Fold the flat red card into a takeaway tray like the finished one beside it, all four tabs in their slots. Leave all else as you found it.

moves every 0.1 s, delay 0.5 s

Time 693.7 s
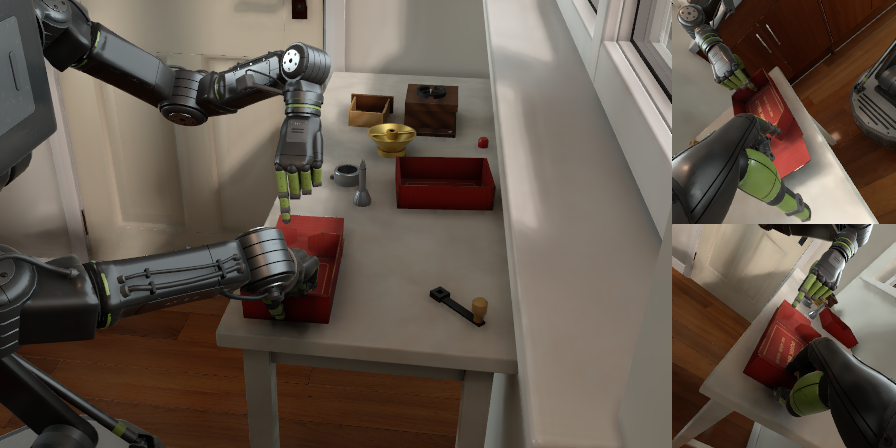C530 R481659466503598519514481597000t516541622i516557624m507546563r490543556l478542551e419603393 L483647532503600508512491599070t515511623i515397624m506456574r490459566l479461559e431625588

L521501496500501496500i500495498m500500502
L520502495500501496500t500500499i500502499
L516507496499500496500i500505500
L512513497499500496500t500497499i500505499
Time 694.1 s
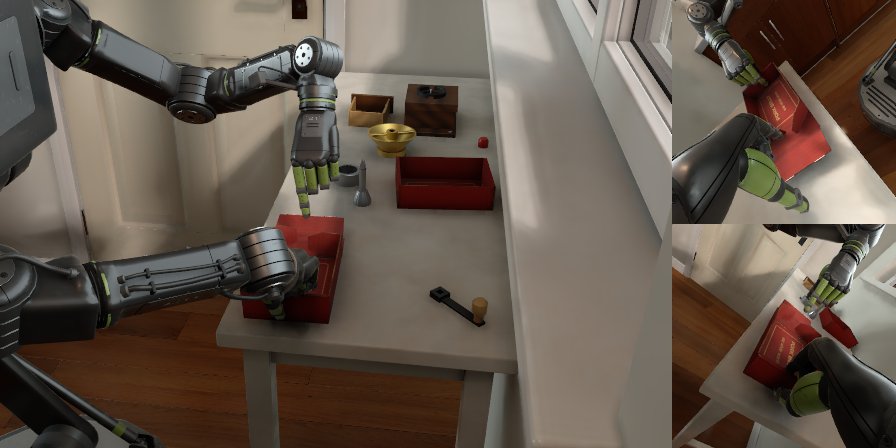C530 R481659466503598519514481597000t516541622i516557624m507546563r490543556l478542551e419603393 L492645530508599508512491599056t515503626i515406627m506457574r490459565l479461559e436622584

L506515499500500497500t500496500i500503499
L501513499500500498500t500496499i500502499
L493509493t500494501i500506500m500500499r500500499l501500499
L488504485t500489501i500511500m500500497r500500497l501500497
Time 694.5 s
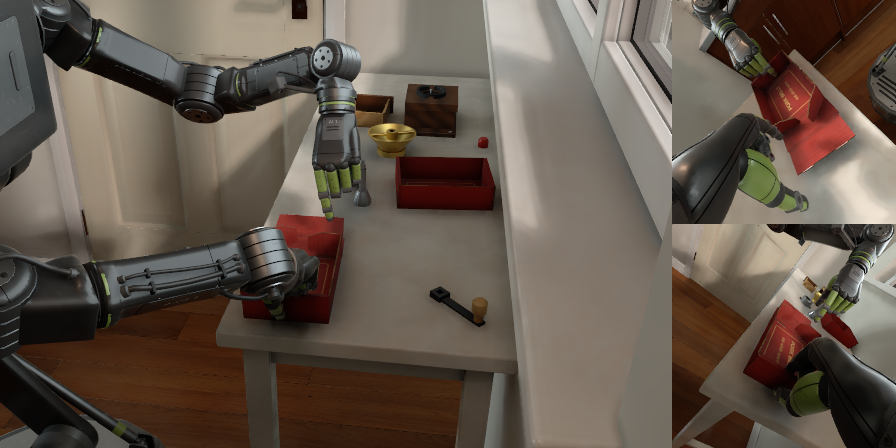C530 R481659466503598519514481597000t516541622i516557624m507546563r490543556l478542551e419603393 L501646528513599507513491599057t515503625i515405625m506456574r490459566l478461560e440620580

L489501478t499499499i500499500m500500501r500501500l501500500
L494500474m500500501r500500501l500500501
L497499470
L499498469i500496499
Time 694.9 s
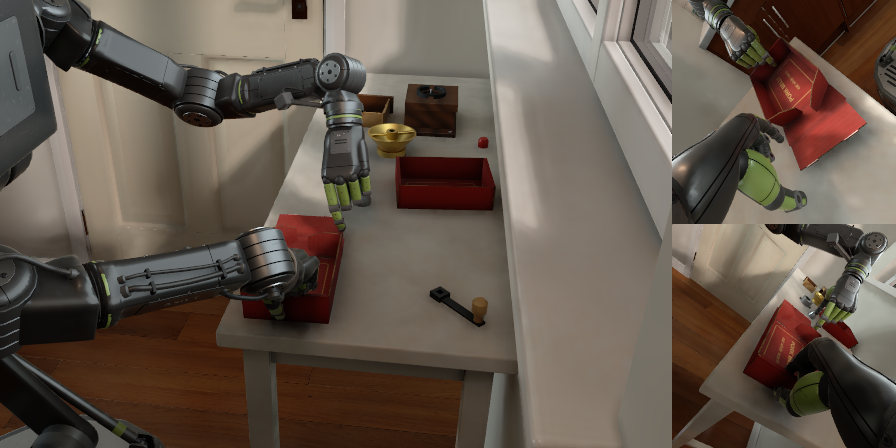C530 R481659466503598519514481597000t516541622i516557624m507546563r490543556l478542551e419603393 L505652527517598507512491599049t515498624i515411624m506456574r490459566l478461560e439622579

L499497479t501501500
L499493492
L498484503500500502500t499500500
L496477511500500504500t499500500i500499500
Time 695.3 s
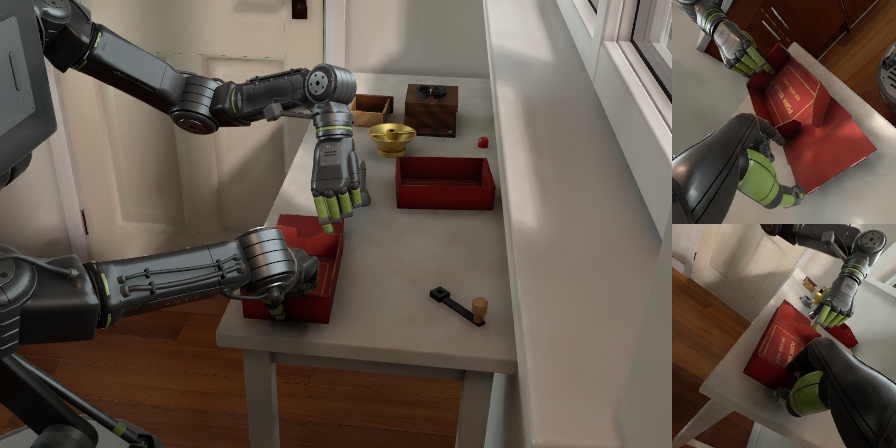C530 R481659466503598519514481597000t516541622i516557624m507546563r490543556l478542551e419603393 L501653519518598507512491599043t514493624i515414624m506456574r490460566l479461559e438624576

L485482519500499505500
L473492526501499505500i500501500
L466499529501499505500
L465500529500500505500e478510526
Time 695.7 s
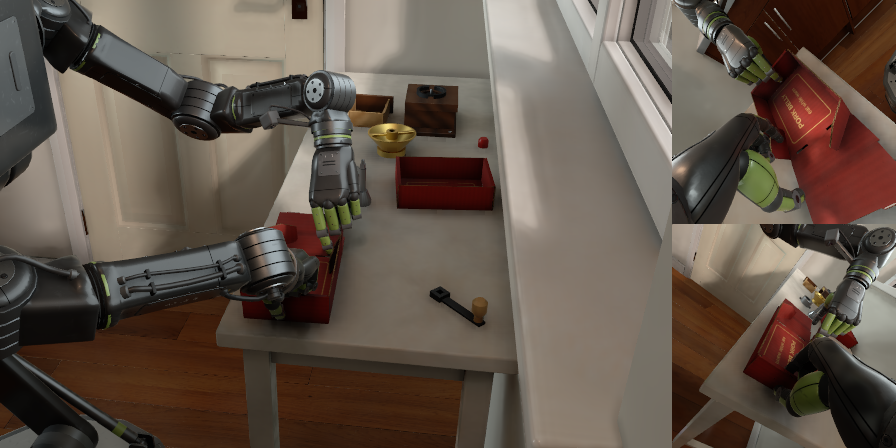C530 R481659466503598519514481597000t516541622i516557624m507545563r490543556l478542551e419603393 L500652510518598507512491599047t515495623i515410624m506456574r490460566l479461560e441624570

L465503527500500506500
L468506525501499506500
L479514517501499505500
L491520506501500504500
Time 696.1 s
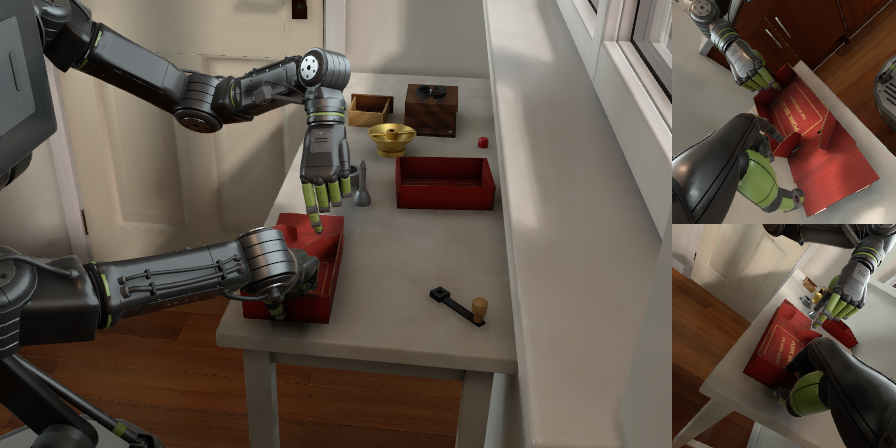C530 R481659466503598519514481597000t516541622i516557624m507545563r490543556l478542551e419603393 L494645517511599508512491599047t514495623i515410624m506456574r490460566l479461560e439623576

L502516493
L508507482
L506501475
L500500472
